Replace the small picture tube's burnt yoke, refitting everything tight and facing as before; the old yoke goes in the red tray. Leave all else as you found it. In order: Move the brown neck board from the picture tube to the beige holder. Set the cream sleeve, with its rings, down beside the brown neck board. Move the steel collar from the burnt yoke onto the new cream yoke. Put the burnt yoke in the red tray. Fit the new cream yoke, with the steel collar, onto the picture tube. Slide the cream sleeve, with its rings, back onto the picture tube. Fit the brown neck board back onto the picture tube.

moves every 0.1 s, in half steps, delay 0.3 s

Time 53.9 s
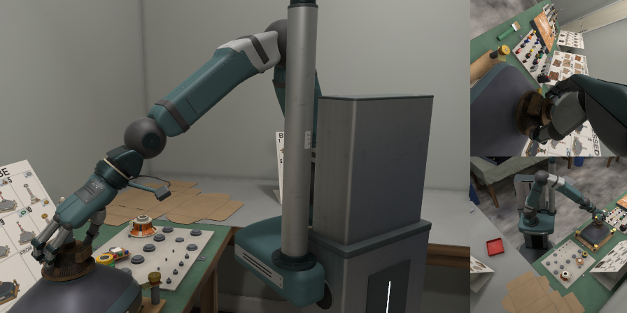C512 R426576404458588521452498413068t515505624i524588626m506589625e525484457

Rt500506500i500497500m500495500
hold
Ri500497500m500495500
Rt500505500i500496500m501495500
Rt500504500m501495500
Rt500504500i500496500m500495500
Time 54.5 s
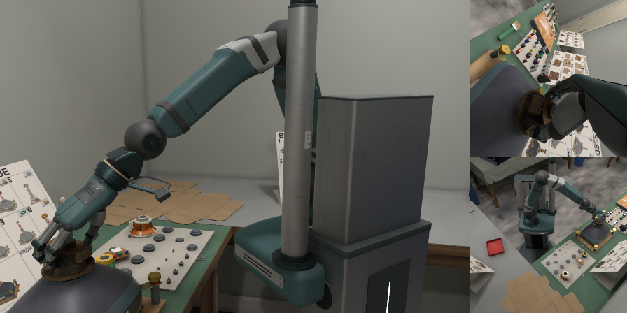C512 R426576404458588521452498413060t515510624i523586626m506584625e525484457

Rt500504500i500496500m500495500
Rt500504500i500496500m500495500
Rt500504500i500495500m500499500
Rt500499500i500495500m500501500
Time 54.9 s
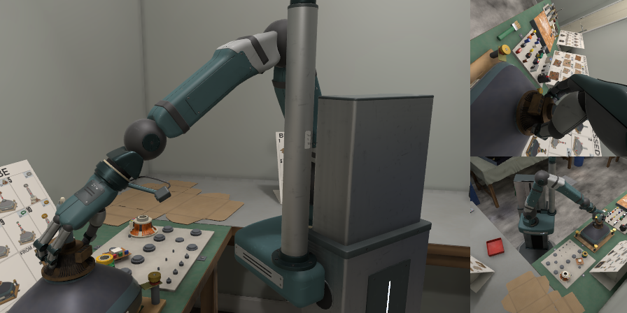C512 R426576404458588521452498413051t515514624i523581626m506579625e525484457

Rt500499500i500499500m500499500
Rt500505499i500498499m500496499
Rt500511499i500495499m500494499
Rt501514498i500493499m500493498
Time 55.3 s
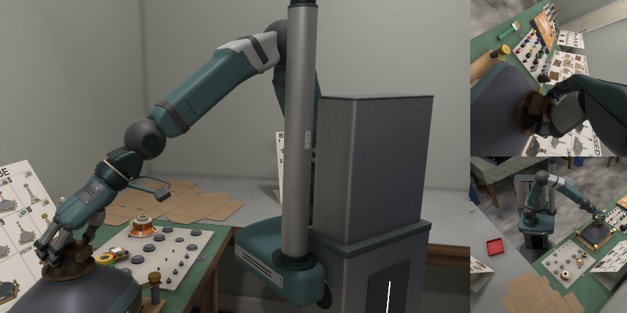C512 R426576404458588521452498413047t515515624i524577626m507577625e525484457

R502494499
R502486499t501513498i499492499m499493498
R502470499
R502454499
R502434499
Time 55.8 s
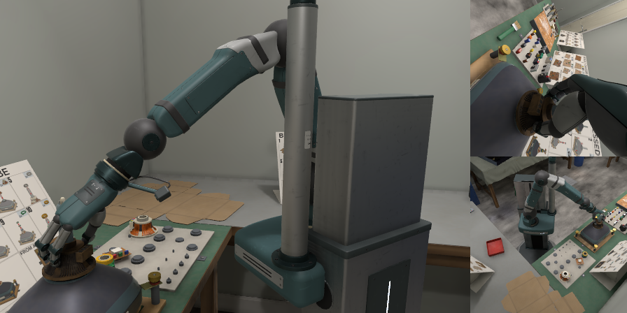C512 R426575404458588521452498413044t515517624i524577625m507575625e525484457

R500418500
R500406500
R501404502
R501406502
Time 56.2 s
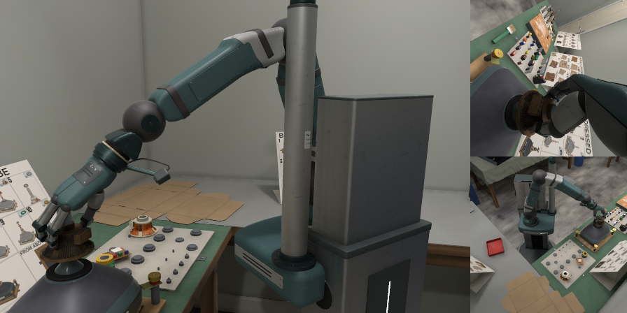C512 R426563403458588521452498412043t515517624i524576625m506575625e530482460

R501412502
R507428510
R519448526500502500500
R531468549500506500500
